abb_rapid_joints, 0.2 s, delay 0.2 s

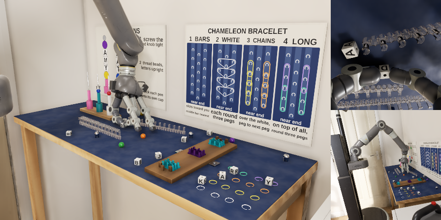R joints -1 48 1 97 -21 56 92, 572 3 9, -22 -7 -97, -16 -98 11, 10, tips 0 -19 158, 30 117 164, 0 14 161, -30 116 164. Torso joints 763. Base. Camera -156 -706 336, 78 57 -26, 59 -81 0
MoveAbsJ [-1.2,48.2,1.3,96.7,-21.0,56.2,91.7], vmax, fine, tool0;
g_MoveTo 10.4;
Set_thumb [0.0,-19.2,157.7];
Set_index [30.3,116.8,163.6];
Set_middle [0.0,14.5,160.5];
Set_ring [-30.3,116.2,163.8];
Set_torso [762.6];
Set_base [0.0,0.0,0.0];

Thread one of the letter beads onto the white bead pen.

MoveAbsJ [-2.9,43.5,-1.2,95.0,-15.6,64.2,102.0], vmax, fine, tool0;
g_MoveTo 0.0;
Set_thumb [0.0,-16.9,157.0];
Set_index [30.3,111.1,167.3];
Set_middle [0.0,10.8,159.3];
Set_ring [-30.3,110.8,168.0];
